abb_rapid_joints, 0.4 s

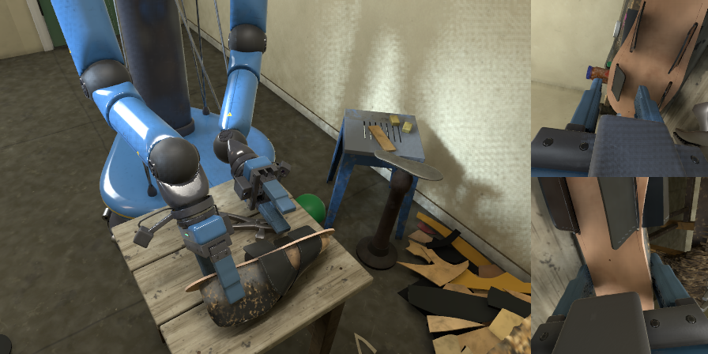R joints -2 13 85 0 -60 -90, 656 -192 488, 62 2 -78, 78 3 62, 72. L joints -38 8 68 -103 -36 24, 608 -41 527, 100 -6 -5, -6 -10 -99, 44. Torso joints 337. Camera 985 -344 1052, -62 42 -66, 55 84 3
T_ROB_R: MoveAbsJ [-2.4,13.1,84.7,-0.2,-59.5,-89.5], vmax, fine, tool0;
T_ROB_R: g_MoveTo 72.3;
T_ROB_L: MoveAbsJ [-38.5,8.4,68.3,-103.4,-35.9,24.4], vmax, fine, tool0;
T_ROB_L: g_MoveTo 43.8;
Set_torso [337.2];

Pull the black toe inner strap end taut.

T_ROB_R: MoveAbsJ [-2.4,13.2,84.6,-0.1,-59.6,-89.4], vmax, fine, tool0;
T_ROB_R: g_MoveTo 62.7;
T_ROB_L: MoveAbsJ [-36.2,11.0,64.7,-108.0,-32.9,27.5], vmax, fine, tool0;
T_ROB_L: g_MoveTo 32.8;
